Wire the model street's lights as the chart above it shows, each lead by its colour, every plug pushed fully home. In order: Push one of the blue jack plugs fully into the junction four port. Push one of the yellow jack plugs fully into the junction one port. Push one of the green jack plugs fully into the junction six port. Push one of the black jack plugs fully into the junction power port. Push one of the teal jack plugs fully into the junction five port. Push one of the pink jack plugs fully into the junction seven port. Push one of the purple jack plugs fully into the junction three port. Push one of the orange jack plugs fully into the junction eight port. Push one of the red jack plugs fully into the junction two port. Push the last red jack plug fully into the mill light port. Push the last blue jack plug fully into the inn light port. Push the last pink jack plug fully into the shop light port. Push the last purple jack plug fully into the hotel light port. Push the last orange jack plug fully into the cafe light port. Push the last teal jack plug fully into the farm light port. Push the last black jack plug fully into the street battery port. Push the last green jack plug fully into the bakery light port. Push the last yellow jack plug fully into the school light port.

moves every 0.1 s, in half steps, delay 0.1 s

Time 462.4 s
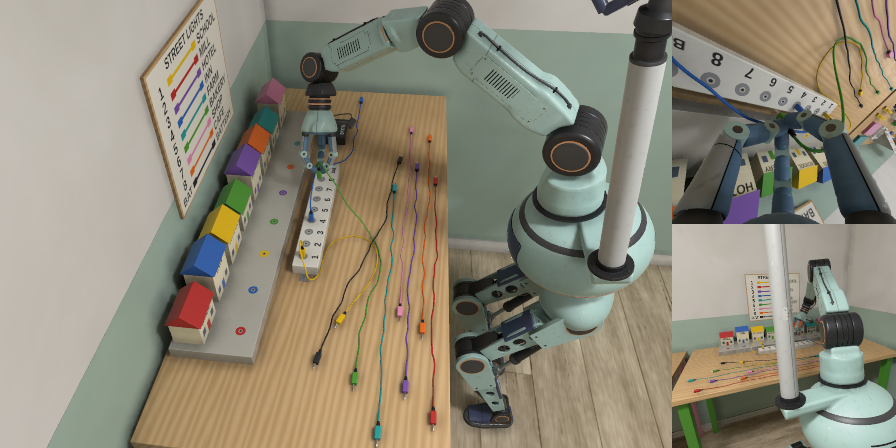C544 R484727538498585448490448415001t500497641i510502645m489503644e553632536

R492522493
R494514493
R497508497
hold
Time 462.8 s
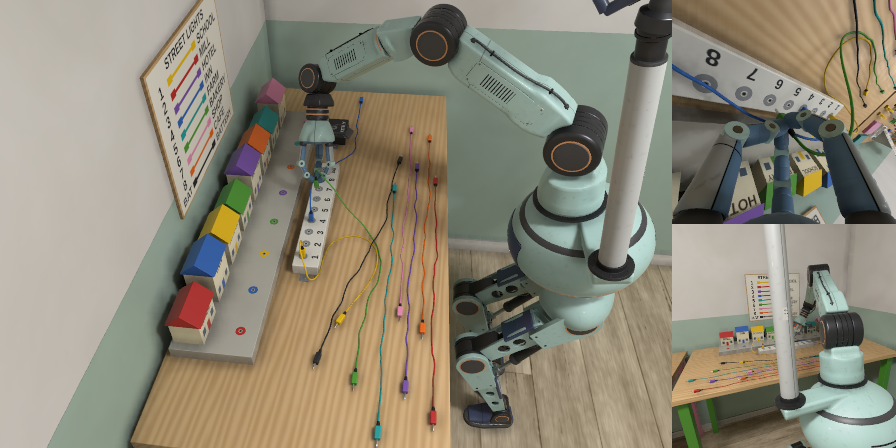C544 R482733537497585447490447416000t500497641i510502645m489502644e551635537

hold
R500500500
hold
hold
R502508501497500501500
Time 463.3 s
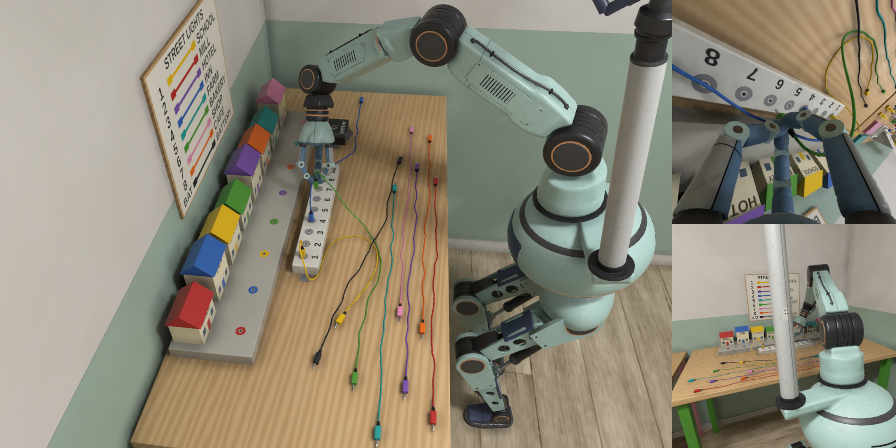C544 R482733537497585447490447416000t500497641i510502645m489502644e551636537

R504516502
R504518502
R502518501
R498514499500502500500
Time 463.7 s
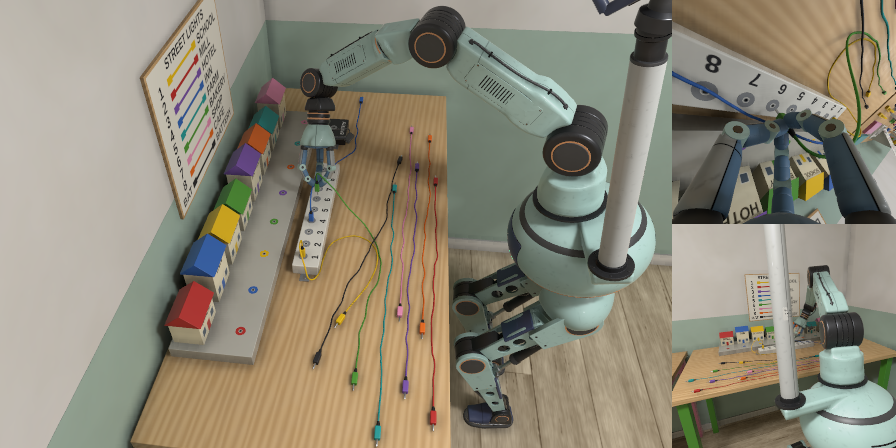C544 R483736537497584446490446416000t500497641i510502645m489502644e550637538

R497510497
R497506497
R497506497
R497506497
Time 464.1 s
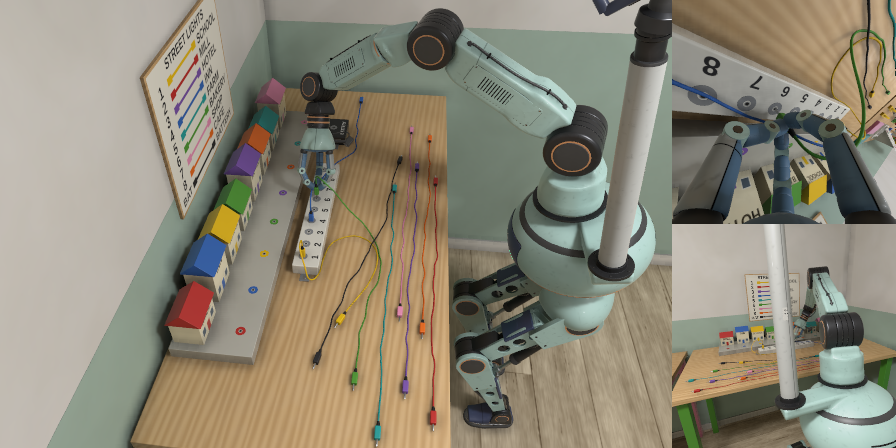C544 R482739537496584446489446416000t500497641i510502645m489502644e550638538

R498506499
R500506500
R502508501
R502512501
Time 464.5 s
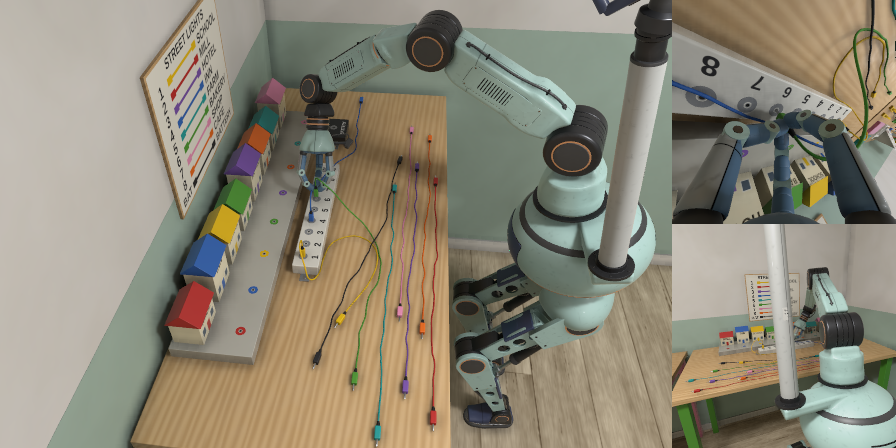C544 R482740536496584446489446416000t500497641i510502645m489503644e549639538

R502512501
R500512500
hold
hold
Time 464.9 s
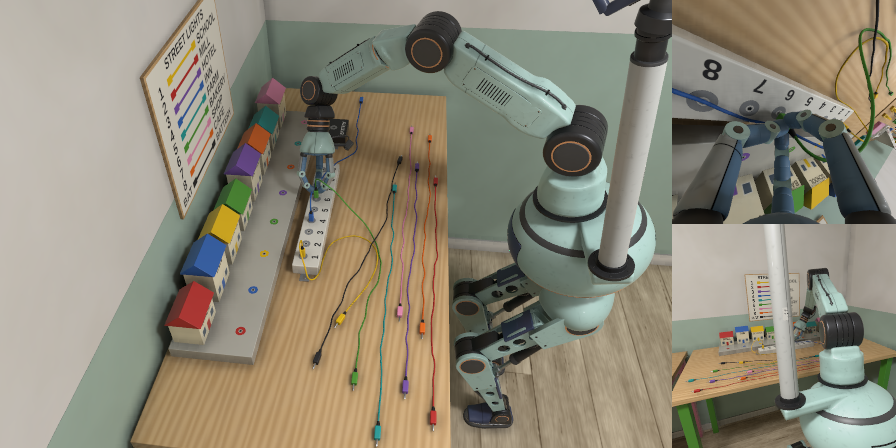C544 R482741537496584446489446417000t500498641i510502645m489503644e549640538

R501502498507500499500t500518486i465484469m534484470
R501500498513500499500t500511492i473488479m527488480
R500498496527500498500t500496501i490498494m510498494
R500498496538500496500t500485505i504506501m496506501
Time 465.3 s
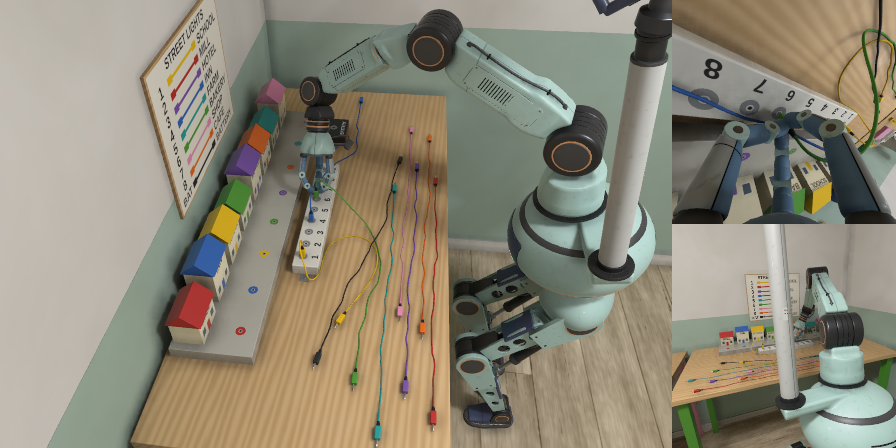C544 R482741537497588452489452413001t500497641i511502645m489503644e549638537

R499498491545500497500t500484506i506508502m494507502
R500498489547502496500t500487504i506508502m494507502
R499496487545502497500t500495501m495505502
R496496488538500498500t500499500i501501501m499501501
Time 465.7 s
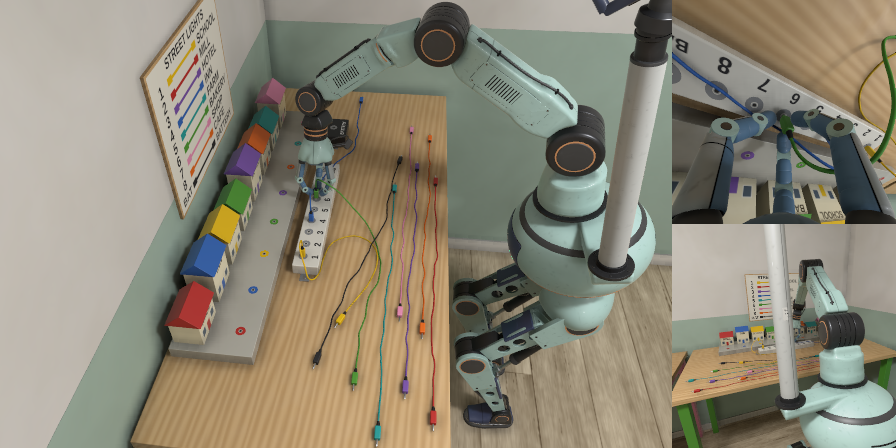C544 R482741536499599484487484402022t500480647i516510646m483509646e551630526

R496498490524500499500t500501500
R498498495511500500500i499499500
R501500498504500500500
hold
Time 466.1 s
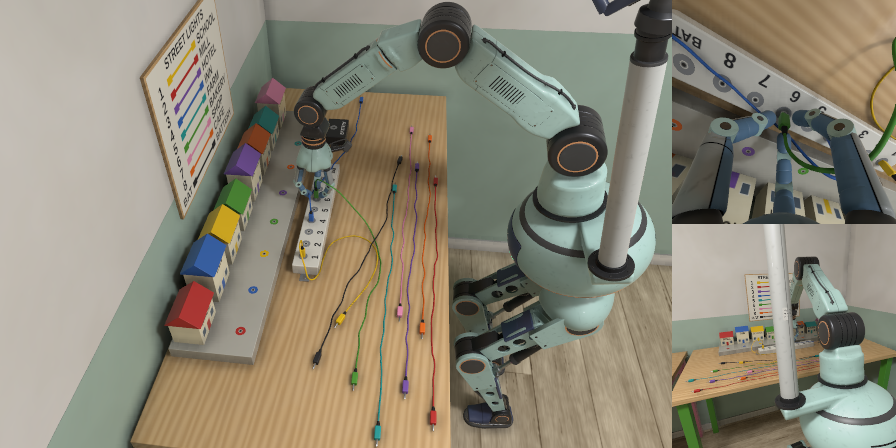C544 R482741534500600499488499401023t500481647i517510647m483510647e551627520

hold
hold
R502484501t500505500i495497500m505497500
R503470503503500499500
R501478503t500505500i495497500m505497500
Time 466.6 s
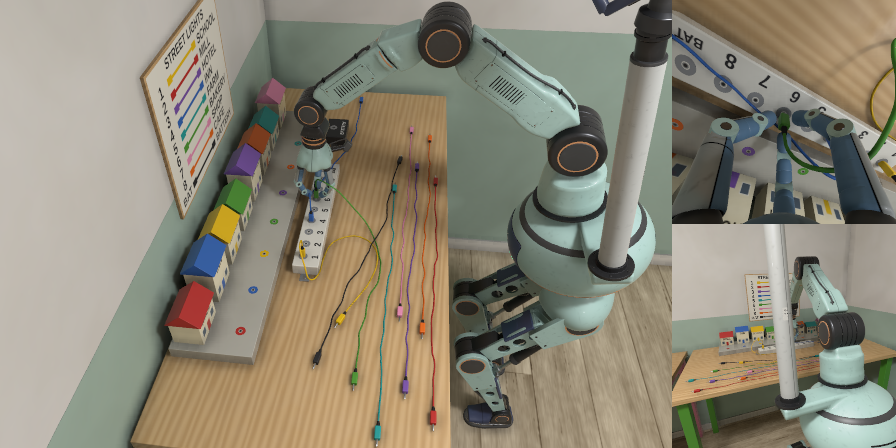C544 R482739535500600499488499401020t500482647i516509647m484509647e552627520

Rt500505500i495497500m505497500
Rt500503499i495497498m505497498
Rt500513494i483490490m517491490
R502502501t500504498i494496497m506497497
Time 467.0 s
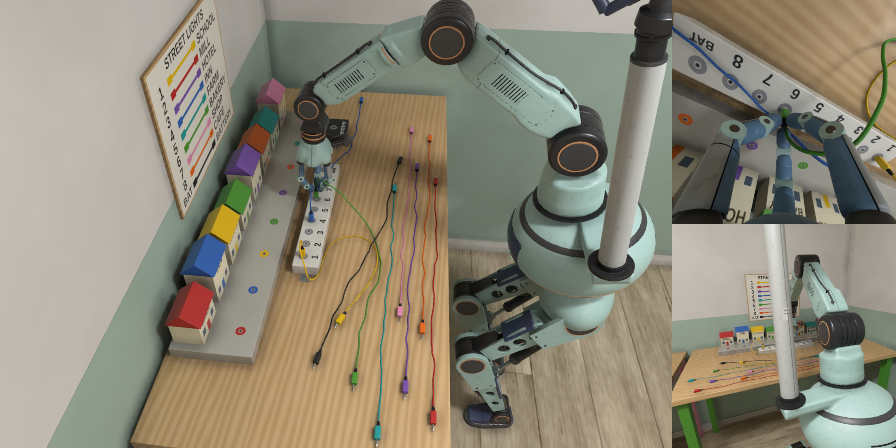C544 R482737535500600500488500401006t500489646i510506647m490505647e553625520

R500506500t500509495i487493492m513493492
R500510500t500513493i482490488m518490488
R500514500t500512493i483490488m517491488
R500518500i483491489m517491489
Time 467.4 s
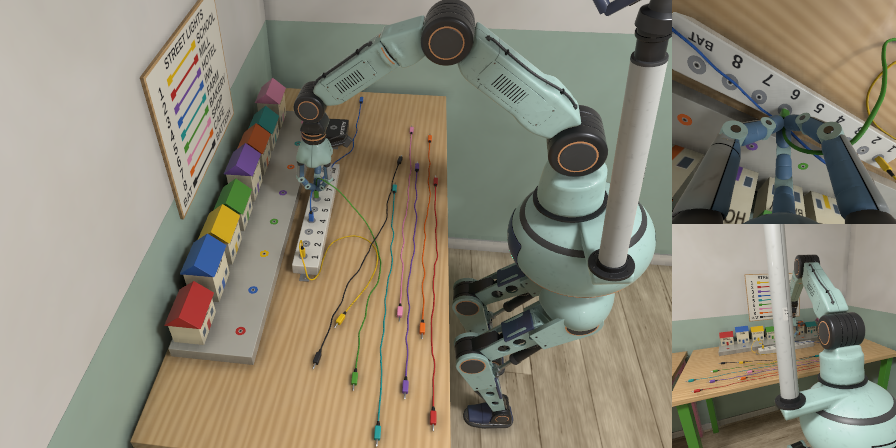C544 R482737535500600500488500401001t500491645i507504645m492504645e552626520

R500520500i484491489
R503522499t500512493i482490488m518491488
R503522499t500513492i481490487m519490487
R504518502
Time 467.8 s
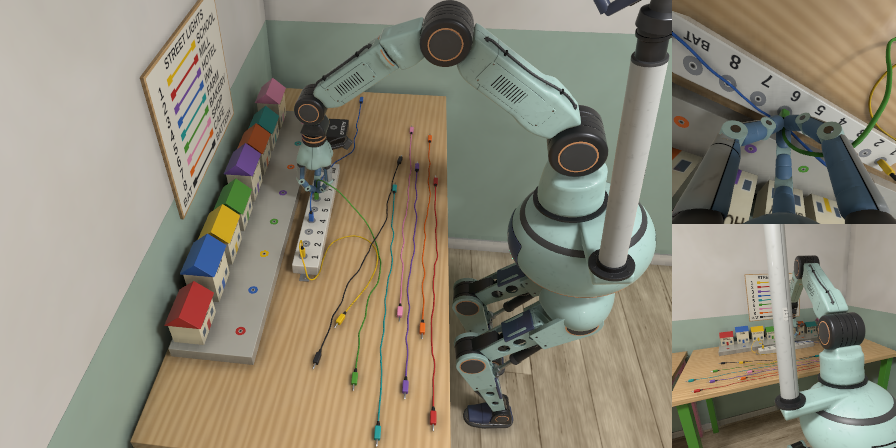C544 R482739535500600500488500401001t500492645i507504645m493504645e552626520

R503518503t500514492i480489486m520489486
R501518503t500515492i479488485m521488485
R499518502t500516491i478488484m522488484
hold
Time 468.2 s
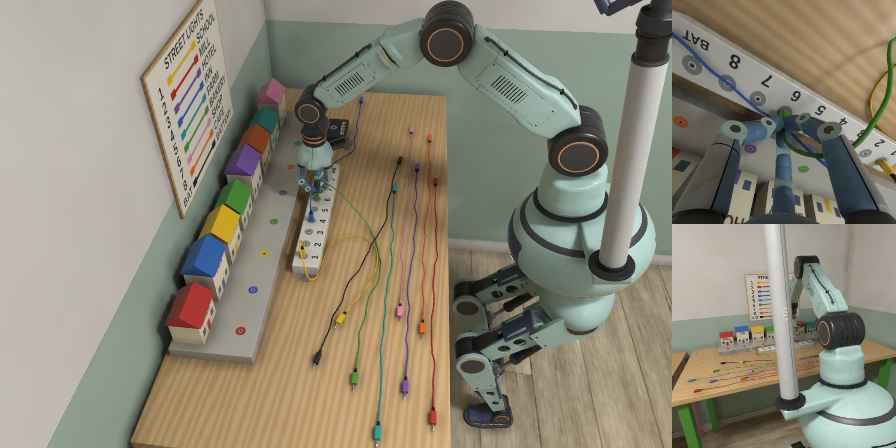C544 R482739535500600500488500401000t500492644i507504645m493504645e552627520

hold
R500518500
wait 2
R502510501t500513493i481489487m519490487
R502500501t500503497i493496494m507496494
R502498501t500491501i507504500m494504500
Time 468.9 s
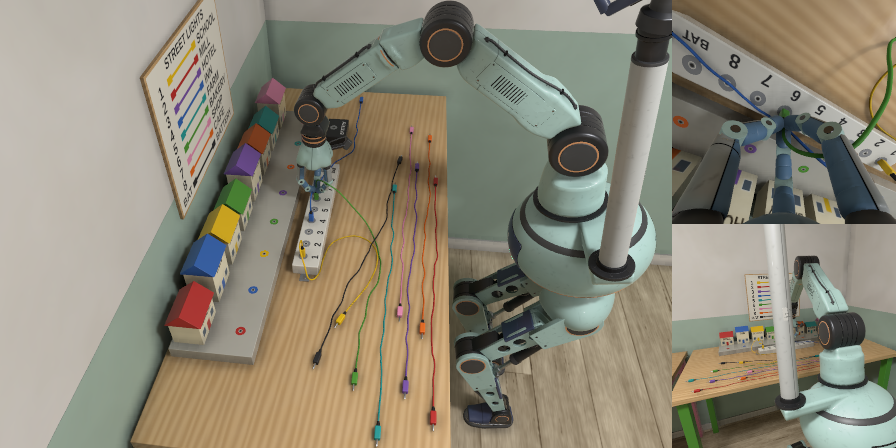C544 R482739535500600500488500401000t500492645i507504645m493504645e552627520

R502496501t500487502i512507502m489507502
Rt500486503i513508503m488508503
Rt500493501i508505502
Rt500498500m497502500
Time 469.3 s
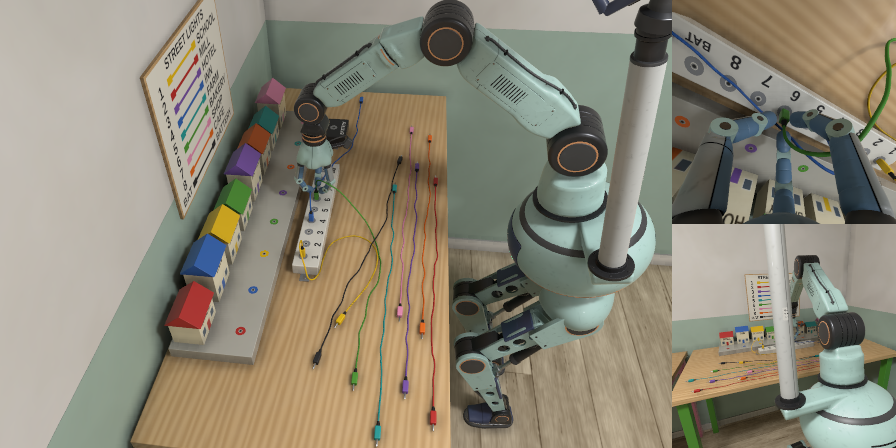C544 R482738535500600500488500401023t500479646i517509646m484509646e552626520

hold
Ri499500500
R500490500
R500472500
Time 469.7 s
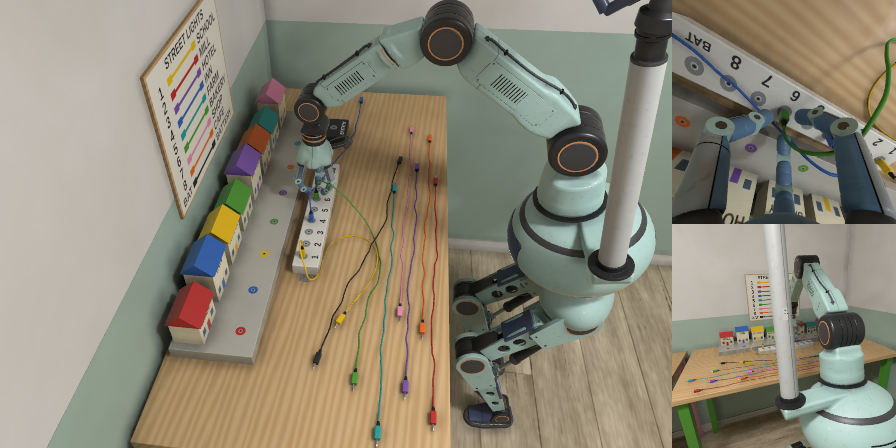C544 R482738535500600500488500401029t500477646i519511647m481511646e552626520

R508450506m500500501
R526430515505502498500
R554436526517504496500
R581458540533506492500
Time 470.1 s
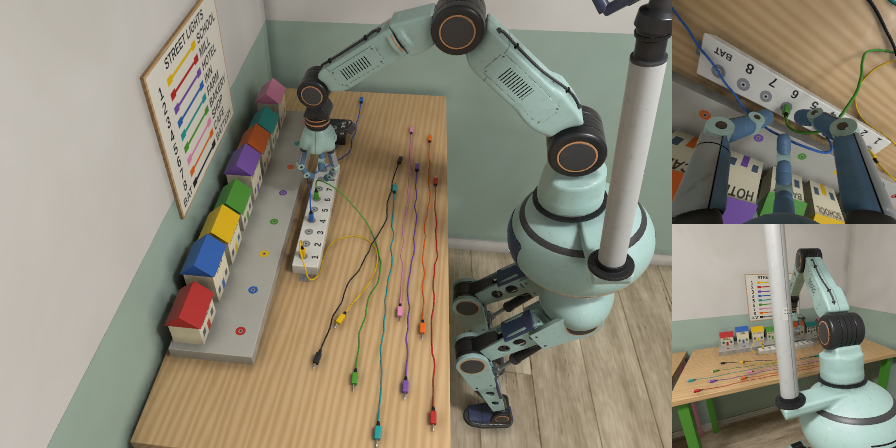C544 R486726537501600504487504401028t500477646i519511647m481511647e557620519

R595482548543508490500
R593500547548510487500
R588510545551510486500
R586512544551510486500
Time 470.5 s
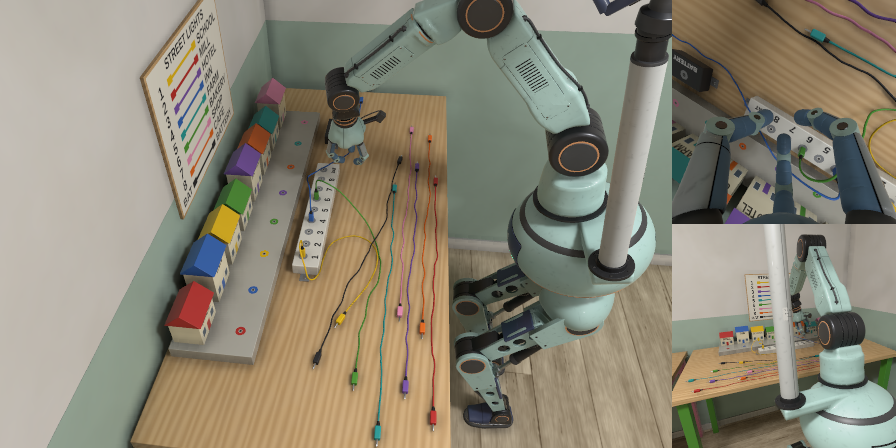C544 R507722548509593535482536408028t500477646i519511647m481511647e567610515

R588514543550510488500
R589518545550510488500
R584532543550510488500
R573554539545508490500
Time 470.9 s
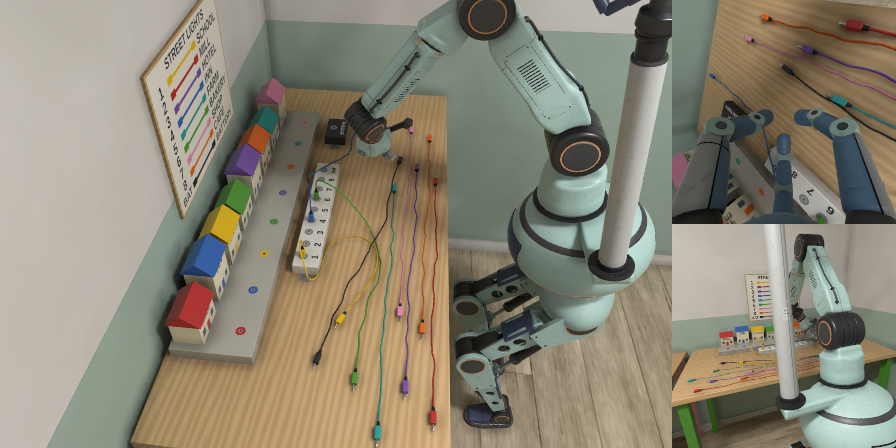C544 R526725559520573565481568429028t500477646i519511647m481511647e567609512

R551566528533506492500
R525562512518504494500
R508548506508502497500
R501528509
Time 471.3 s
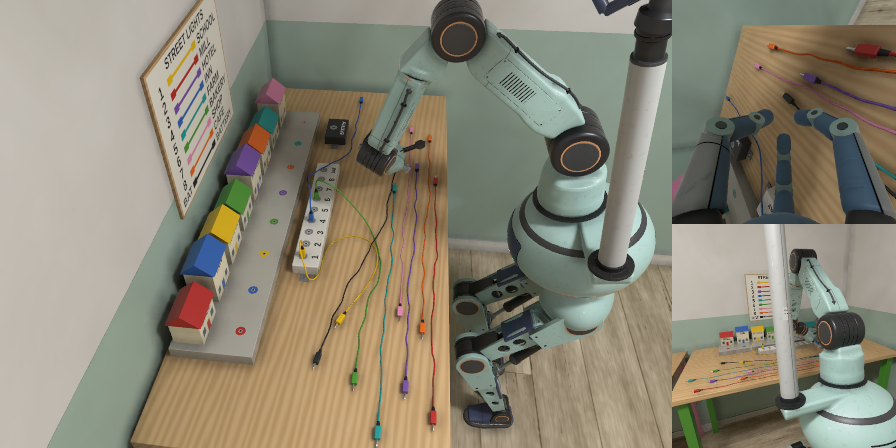C544 R535737564526558578482582445028t500477646i519511647m481511647e556620513

R500514511
R499508508
R498504504
hold
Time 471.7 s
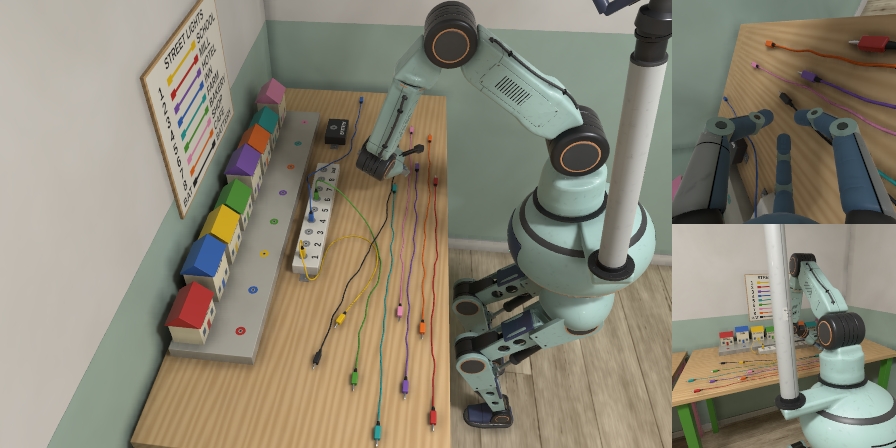C544 R535740566526557578482582446028t500477646i519511647m481511647e552624514

hold
R510512528500498500500i499499499m501499499
R520526558499496502500t500501500i500499500m501500500
R525530571499494502500
R522528563500494500500
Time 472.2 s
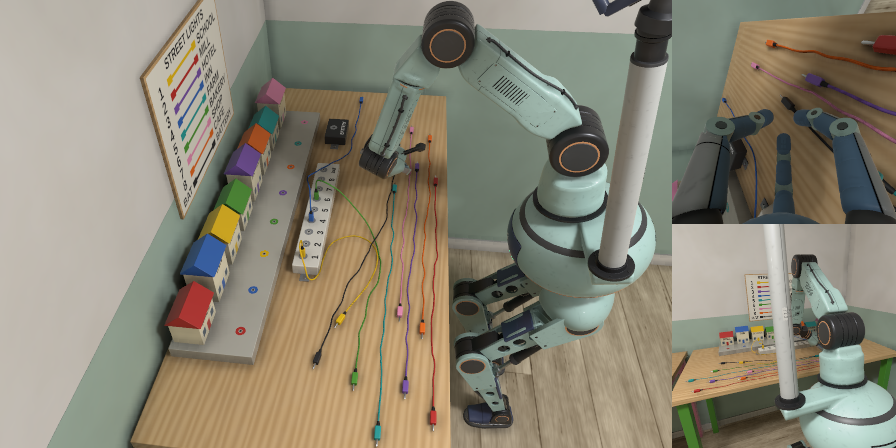C544 R537743573525557578483582445027t500478646i518511646m481510647e552626518

R515526538
R507524516
R501520503
R500516500
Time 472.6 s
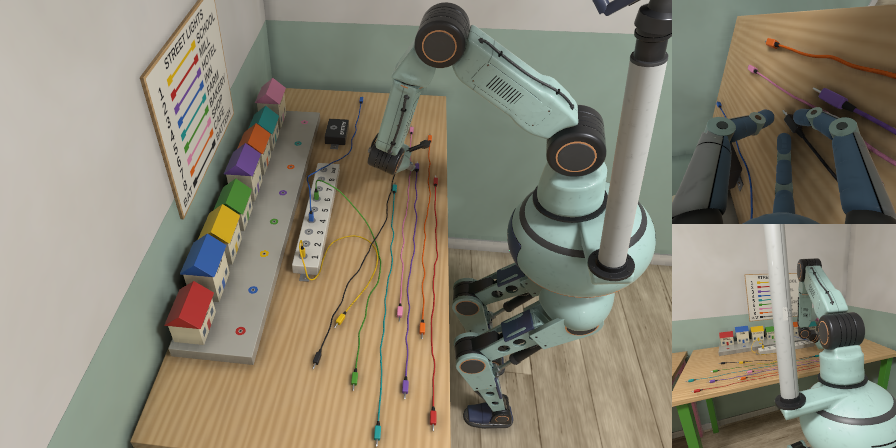C544 R540749582523558579484582445027t500478646i519510647m482511647e550630524

hold
Ri500502500
Rm499502500
Ri500503500m499503500
Rt500504500i496500500m504499500
R498502499
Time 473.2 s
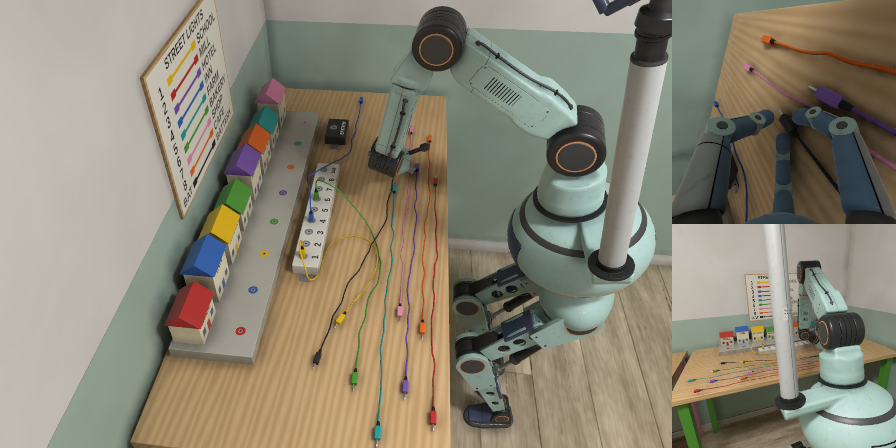C544 R541751582523558579484582445026t500479646i519509646m482509646e549631524

R499504497t500504500
Rt500504500i496500500m504499500
R499502497t500504500i496500500m504499500
R499504497t500504500i496500501m504499500
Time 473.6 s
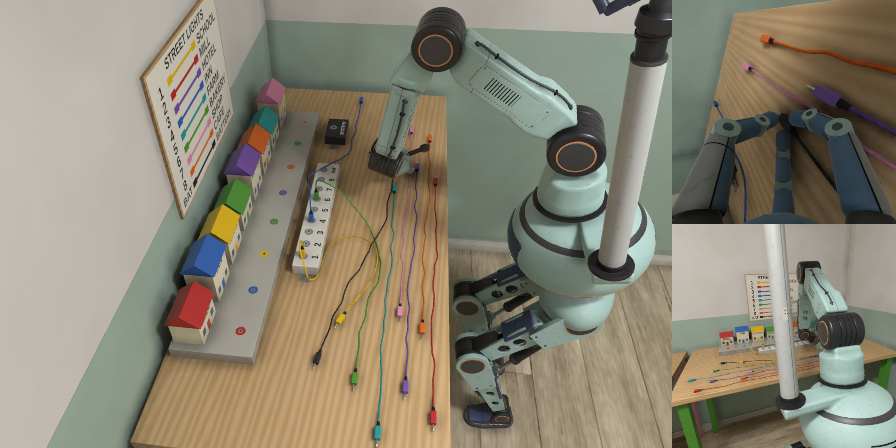C544 R540751581523558579484582445015t500484646i514507646m486507646e549632524

Rt500504500i496500501m504499500
Rt500501500i499502500m501501500
R500500500t500507496i490497494m511496494
R500496500t500515491i479490486m522489485
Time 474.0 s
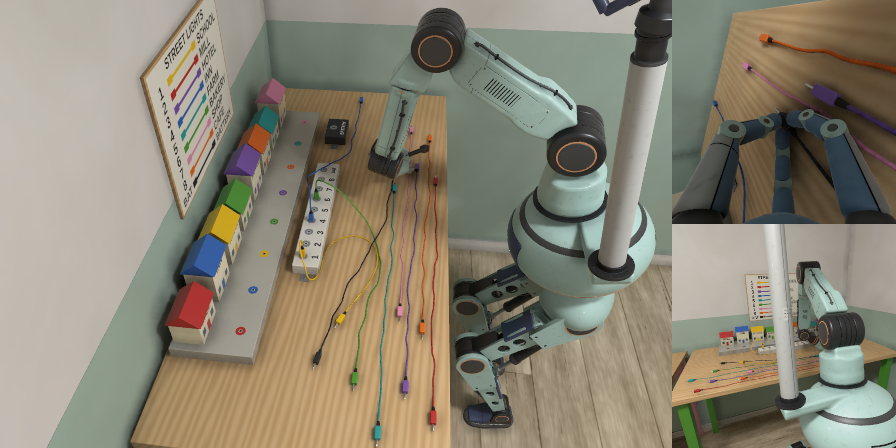C544 R540752581523557579484582445010t500488646i513505646m488505647e549632524

R500488500t500522485i470485475m531484474
R500474500t500522483i464483467m536483466
R500464500t500520485i465484468m536484467
R500460500i465485469
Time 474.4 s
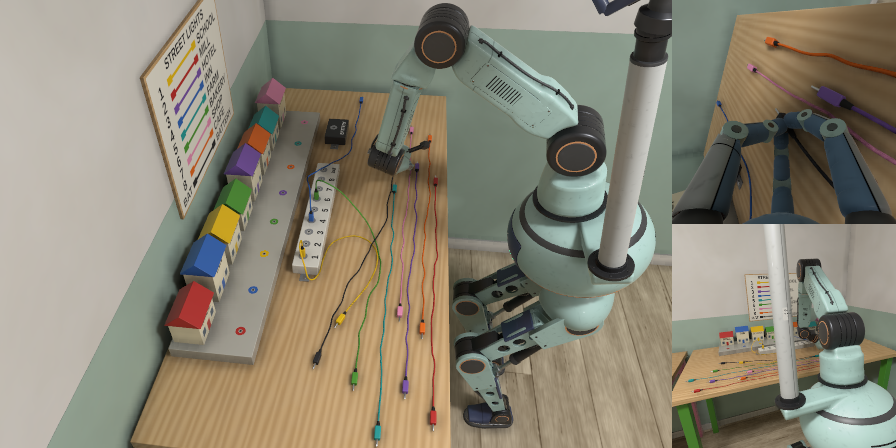C544 R540748581522558579484582445001t500496641i511502644m490502644e550629524

R500464500
R500476500t500519487
R500488500
hold
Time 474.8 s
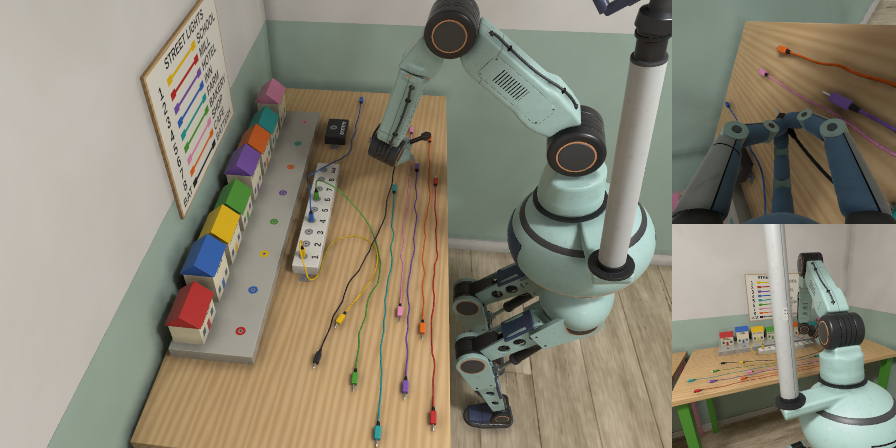C544 R540741581522558579484582445001t500496641i511502644m490502644e555624522

hold
hold
R491484496497500501500
R479470489490500503500
R463460479475500507500t500518487i464486468m536485467
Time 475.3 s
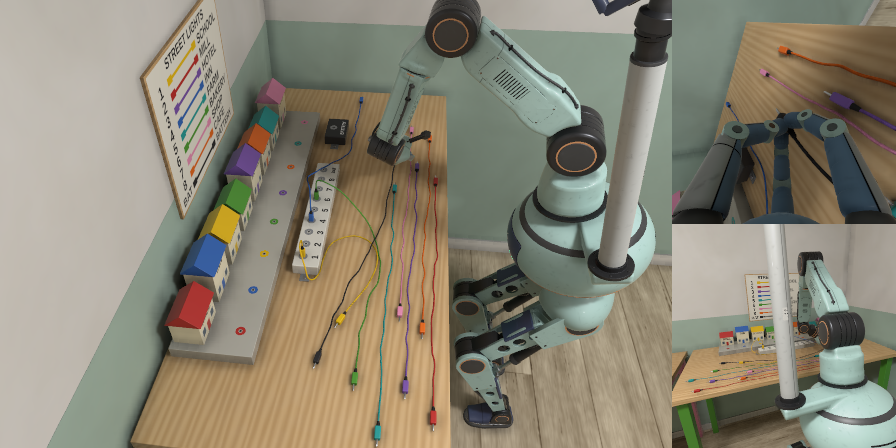C544 R539740581522558578484581444001t500496641i511502644m490502644e556622522

R449452471461500512500
R449456471455500514500
R450460473455500514500
R453466478456500512500
